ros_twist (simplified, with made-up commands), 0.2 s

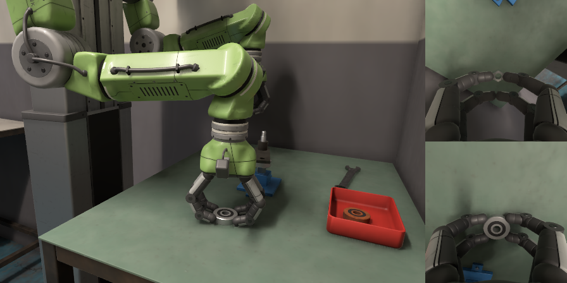R 292 -185 -1, 0 0 -100, -99 -10 0, 27, tips 18 -21 131, 18 22 130, -18 22 131, -18 -20 130. L 273 204 131, 0 1 -100, -90 -44 0, 13, tips 18 18 131, 18 -12 131, -18 -7 130, -18 8 130. Base. Camera 373 -645 260, -22 94 -25, 97 24 3

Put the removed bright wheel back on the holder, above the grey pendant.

right_twist: {linear: {x: 0.000, y: 0.003, z: 0.021}, angular: {x: 0.03, y: 0.05, z: 0.00}}
right_gripper: {position: 0.012}
right_thumb: {thumb_x: 0.000, thumb_y: -0.005, thumb_z: 0.003}
right_index: {index_x: 0.000, index_y: 0.010, index_z: 0.005}
right_middle: {middle_x: 0.000, middle_y: 0.010, middle_z: 0.005}
right_ring: {ring_x: 0.000, ring_y: -0.005, ring_z: 0.003}
left_twist: {linear: {x: 0.000, y: 0.000, z: 0.000}, angular: {x: 0.00, y: 0.00, z: 0.00}}
left_gripper: {position: 0.000}
left_thumb: {thumb_x: 0.000, thumb_y: 0.000, thumb_z: 0.000}
left_index: {index_x: 0.000, index_y: 0.000, index_z: 0.000}
left_middle: {middle_x: 0.000, middle_y: 0.000, middle_z: 0.000}
left_ring: {ring_x: 0.000, ring_y: 0.000, ring_z: 0.000}
cmd_vel: {linear: {x: 0.000, y: 0.000}, angular: {z: 0.00}}
